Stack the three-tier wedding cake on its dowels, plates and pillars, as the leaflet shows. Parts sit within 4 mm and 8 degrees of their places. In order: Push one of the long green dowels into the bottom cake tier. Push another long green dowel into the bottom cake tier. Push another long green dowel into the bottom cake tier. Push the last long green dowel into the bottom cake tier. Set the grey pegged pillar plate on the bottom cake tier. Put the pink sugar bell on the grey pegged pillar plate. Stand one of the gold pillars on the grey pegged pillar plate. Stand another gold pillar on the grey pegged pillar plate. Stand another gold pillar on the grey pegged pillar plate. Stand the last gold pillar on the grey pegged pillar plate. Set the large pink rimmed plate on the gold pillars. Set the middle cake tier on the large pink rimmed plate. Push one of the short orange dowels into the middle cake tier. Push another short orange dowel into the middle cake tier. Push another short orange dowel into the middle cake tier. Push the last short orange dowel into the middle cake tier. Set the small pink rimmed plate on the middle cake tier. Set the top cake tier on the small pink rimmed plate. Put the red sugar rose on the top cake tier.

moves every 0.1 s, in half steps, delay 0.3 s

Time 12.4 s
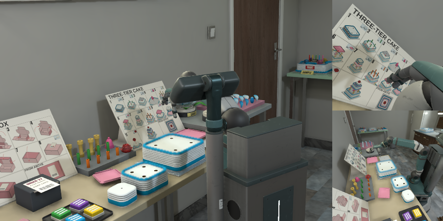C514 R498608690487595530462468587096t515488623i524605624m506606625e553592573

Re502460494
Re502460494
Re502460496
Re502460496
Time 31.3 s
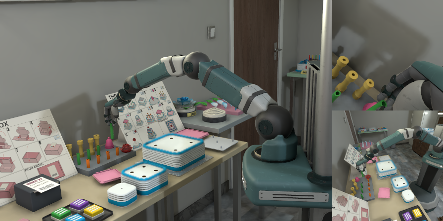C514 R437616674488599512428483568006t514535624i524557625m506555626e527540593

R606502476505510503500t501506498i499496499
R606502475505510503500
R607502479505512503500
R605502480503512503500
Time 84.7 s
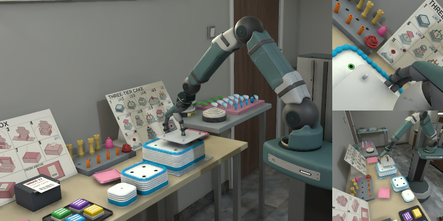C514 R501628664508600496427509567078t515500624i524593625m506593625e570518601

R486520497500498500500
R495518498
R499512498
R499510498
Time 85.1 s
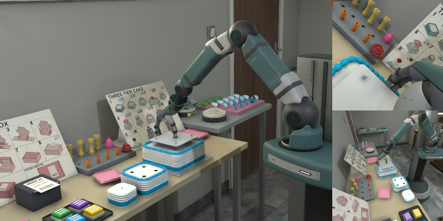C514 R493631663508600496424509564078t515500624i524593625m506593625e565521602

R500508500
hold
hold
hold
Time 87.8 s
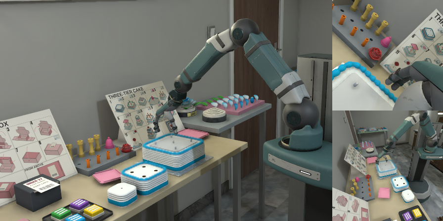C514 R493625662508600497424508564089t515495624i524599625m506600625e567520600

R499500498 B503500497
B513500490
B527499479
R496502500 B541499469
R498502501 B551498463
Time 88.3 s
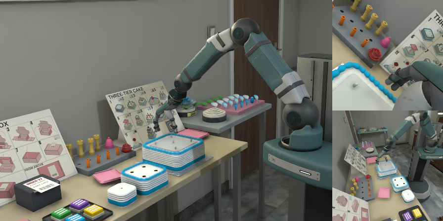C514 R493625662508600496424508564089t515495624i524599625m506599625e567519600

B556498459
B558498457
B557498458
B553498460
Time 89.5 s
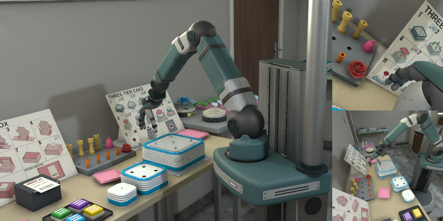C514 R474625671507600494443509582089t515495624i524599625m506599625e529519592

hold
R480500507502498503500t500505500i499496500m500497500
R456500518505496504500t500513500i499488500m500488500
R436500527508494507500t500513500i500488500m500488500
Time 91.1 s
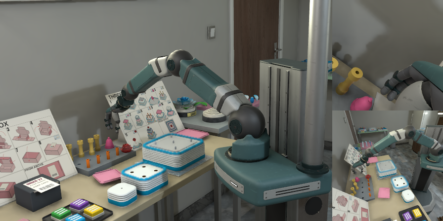C514 R430629690492599510435487575039t515520624i524573625m506573625e509546604

Rt500499500i500501500m500501500
R500502500i500501501m500501501
R494520505
R489538508
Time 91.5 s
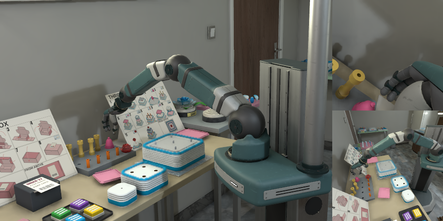C514 R428631691491599510435487575035t515522624i524572625m506572625e508549605

R486548511
R487548512
R492540509
R497530502t500505501i500493500m500493500
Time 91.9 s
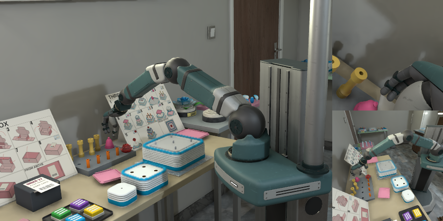C514 R426635692491599510435487575036t515521624i524572626m506572626e506553606

R500516500t500511501i500487500m500487500
R500506500t500512500i500487499m500487499
Rt500507500i500498500m500497500
Rt501505498i499498499m500499498
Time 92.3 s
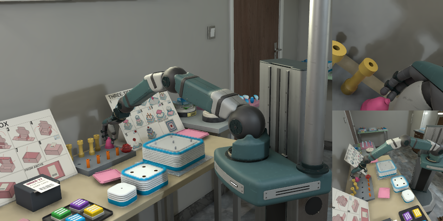C514 R424644694491599510435487575035t515522624i524571626m506571626e504560608

Rt501507498m500498498
Ri499496499
hold
hold
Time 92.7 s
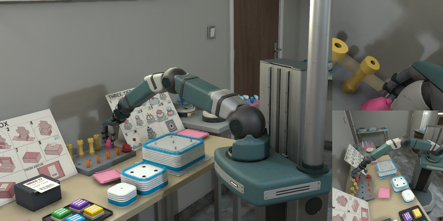C514 R424644694491599510435487575025t515525625i524566626m506566626e504561609

hold
R500498500
R500480500
R500454500
R503426498
R511410494
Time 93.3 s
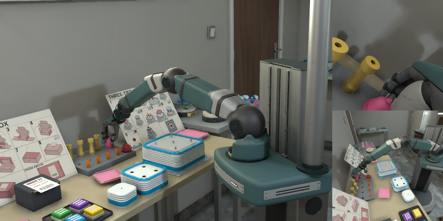C514 R424644694491599510435487575025t515526625i524566626m506566626e504561609

R539422482500502500500
R568446465500504500500
R587472456500506500500
R596492454500506500500
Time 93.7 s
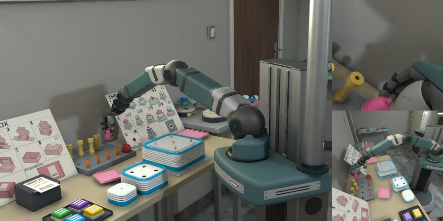C514 R426628693491599510435486575025t515526625i524565626m506566626e509547605

R599500452499508498500
R599500452499508498500
R599500452499508498500
R597502453499508498500
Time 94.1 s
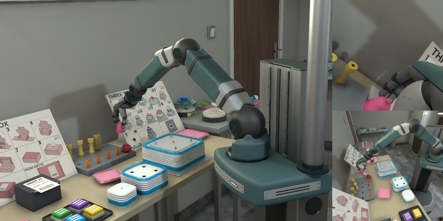C514 R443623684491599511438485577025t515526625i524565626m506565626e517532599

R600502454499510498500
R600500454499510498500
R600500454499512498500
R598502455499512498500
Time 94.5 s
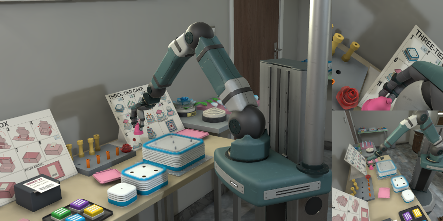C514 R464623674491599512443485581025t515526625i524565626m506565626e528519591

R594502456499512498500
R586504459499512498500
R567506470499510498500
R547508480499508498500
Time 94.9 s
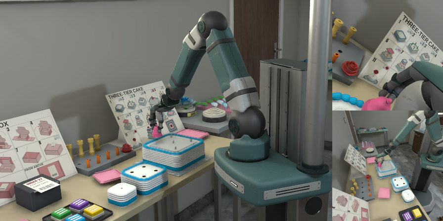C514 R485623663492599513450485585025t515526625i524565626m506565626e538511582

R526506491
hold
hold
R501500502
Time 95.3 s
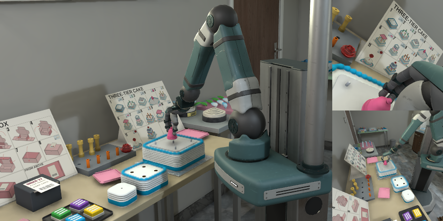C514 R501624656494599513456486589025t515526625i524565626m506565626e544507576

hold
R498504501
R494508502
R494510502
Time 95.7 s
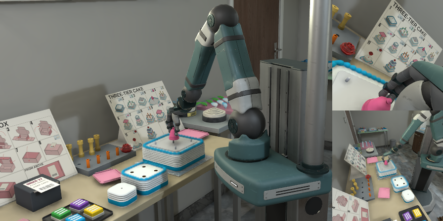C514 R501624656494599512456486589025t515526625i524565626m506565626e544507576

R498510501500500500500
R500512500
R500514500
R501514502497504502500
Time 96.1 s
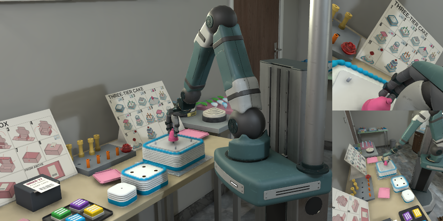C514 R500626656494599512456486589025t515526625i524565626m506565626e544508577

R502512503494510505500
hold
R500502500498502501500
hold
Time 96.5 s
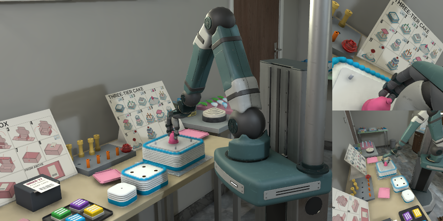C514 R500629656493599511458487590025t515526625i524565626m506565626e542509580

hold
Rt500505499i500497499m500498499
Rt500502500i500499500m500499500
Rt500499500i500501500m500501500
Rt500497500i500504500m500503500
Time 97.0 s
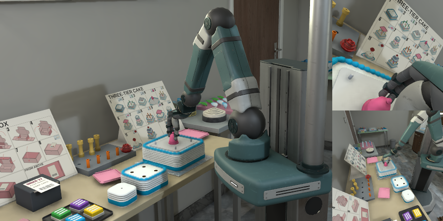C514 R501629656492599509460488591025t515526625i524565626m506565626e542509580

Rt500495500i500505500m500506500
Rt500494499i500508499m500508499
Rt500497499i500505499m500505499
Rt500500499m500502500
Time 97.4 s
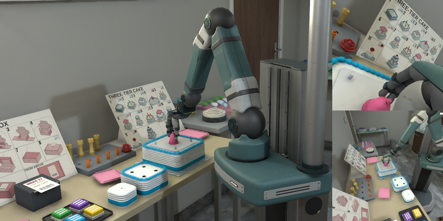C514 R501629656492599509460488591028t515524625i524567626m506567626e542509580

Rt500501500
Ri500499500
hold
hold
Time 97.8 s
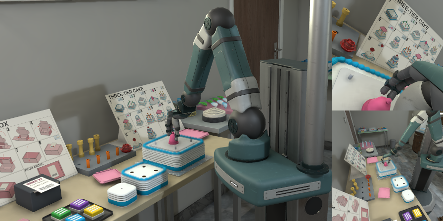C514 R501629656492599509460488591038t515520624i524573625m506573626e542509580

R500474500
R496452501t500501500m500499500
R475450503500496500500t500505499i499498500m500497499
R449462508500490500500t500501500i499500500m500499500
R421480514502484499500
R400494516502480499500
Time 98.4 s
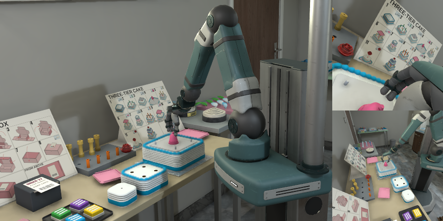C514 R498622657491599509459488590036t515521624i524572625m506572625e544507575

R391500518502480499500i501500500
R390500516502482499500
R390500516501484502500
R390500516503484500500
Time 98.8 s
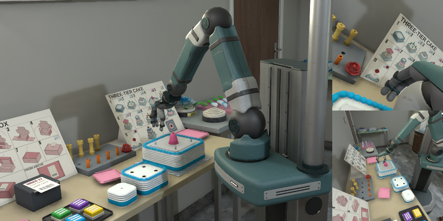C514 R482619660492599509449488585036t515522624i523572625m506572626e540509578

R390502516503484500500
R389500515503486500500
R390500516503486500500
R392504522503488500500
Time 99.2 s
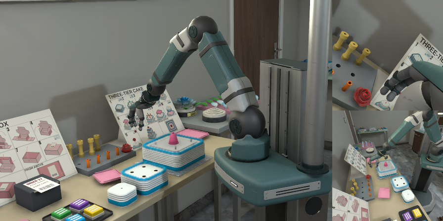C514 R455619665491599509437488577036t515521624i524572625m506572626e526517586

R397510532503490500500
R401516541501492502500
R411522551
R423526557
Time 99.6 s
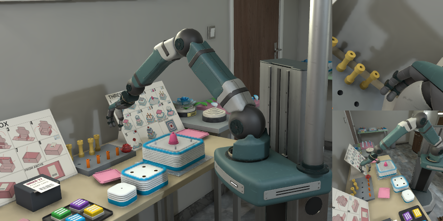C514 R432620670491599509430487570036t515521624i524572625m506572626e514529592

R442524550
R462516536
R481508519
hold
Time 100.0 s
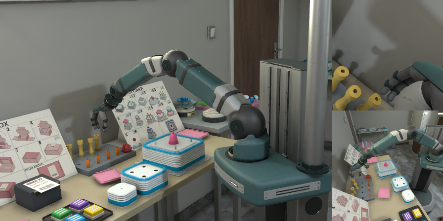C514 R416624680491599509429488569036t515521624i524572625m506572626e505544599

hold
hold
R496520505
R494540509
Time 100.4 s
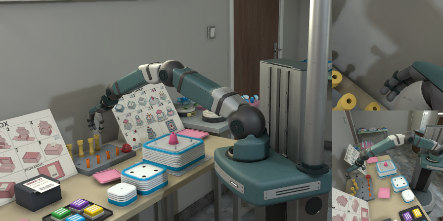C514 R413626683490599509429487569036t515521624i524572625m506572626e502553602

R496552508
R500552503
R502546499
R500538500t500505500i500495500m500494500
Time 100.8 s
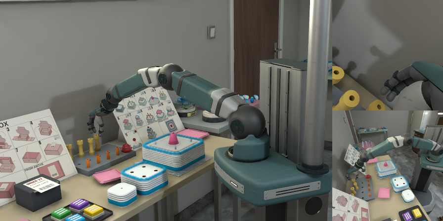C514 R412633685490599509429487569036t515521624i524572625m506572626e500558604

R500526500
R500512500t500505500m500494500
Rt500504500i500495500m500494500
Rt500504500i500495500m500494500
